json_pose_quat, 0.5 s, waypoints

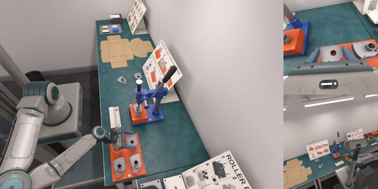R 443 -178 49, 80 -4 -61, -7 -100 -3, 75. Camera 398 -526 888, 16 62 -77, 98 -22 2
{"arm": {"position": [0.443, -0.178, 0.049], "rotation": [0.002, 0.895, -0.037, 0.444], "gripper": 0.075}}

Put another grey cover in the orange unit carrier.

{"arm": {"position": [0.443, -0.180, 0.034], "rotation": [0.005, 0.896, -0.035, 0.443], "gripper": 0.065}}
